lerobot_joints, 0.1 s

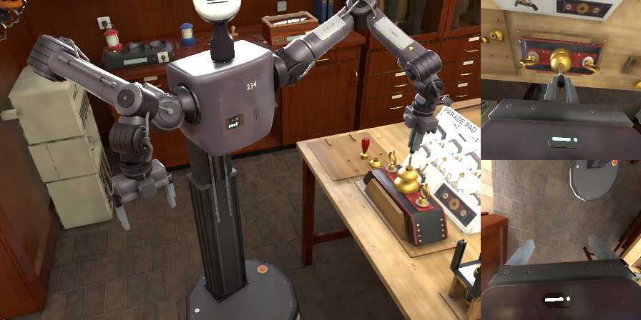R joints 28 136 -15 134 -73 41 122, 284 -393 408, 0 0 -100, 0 100 0, 110. L joints -20 121 1 100 -64 28 -2, 414 472 281, -2 -6 -100, 92 -39 0, 14. Torso joints 835. Base. Camera 1049 -622 1061, -69 45 -57, 59 81 -7
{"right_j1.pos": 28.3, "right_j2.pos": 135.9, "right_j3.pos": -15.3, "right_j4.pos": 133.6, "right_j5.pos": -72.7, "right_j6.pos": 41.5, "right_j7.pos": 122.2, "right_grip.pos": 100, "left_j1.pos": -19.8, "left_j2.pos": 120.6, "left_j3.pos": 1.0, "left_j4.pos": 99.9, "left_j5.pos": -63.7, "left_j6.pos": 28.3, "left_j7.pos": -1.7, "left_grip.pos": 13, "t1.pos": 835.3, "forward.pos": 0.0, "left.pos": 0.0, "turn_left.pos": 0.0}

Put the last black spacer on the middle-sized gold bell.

{"right_j1.pos": 28.4, "right_j2.pos": 135.9, "right_j3.pos": -15.3, "right_j4.pos": 133.7, "right_j5.pos": -72.7, "right_j6.pos": 41.5, "right_j7.pos": 122.2, "right_grip.pos": 100, "left_j1.pos": -20.4, "left_j2.pos": 120.2, "left_j3.pos": 1.0, "left_j4.pos": 99.9, "left_j5.pos": -63.2, "left_j6.pos": 27.7, "left_j7.pos": -1.6, "left_grip.pos": 0, "t1.pos": 835.3, "forward.pos": -0.1, "left.pos": 0.1, "turn_left.pos": 0.0}
